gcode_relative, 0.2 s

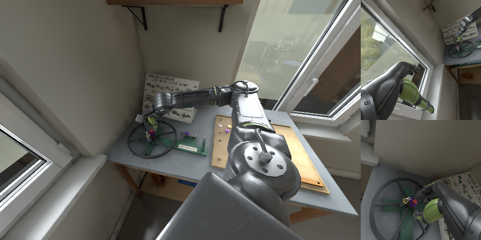R 490 -294 166, 2 -2 -100, 100 -1 2, 31, tips 15 24 124, 24 70 125, 7 70 125, -10 40 66, -22 39 60. L 206 272 499, 24 -11 -97, -87 43 -26, 96, tips 15 12 123, 21 -106 124, 4 -106 125, -13 -107 122, -28 -104 102. Base. Head -48 42. Camera 77 -61 616, 50 -55 -67, -74 -67 0

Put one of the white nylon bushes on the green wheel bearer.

T1 G91 G1 X-22.7 Y-39.2 Z-0.2 A0.4 B0.3 C-5.9 S31.0
T2 G91 G1 X-0.5 Y-0.5 Z0.2
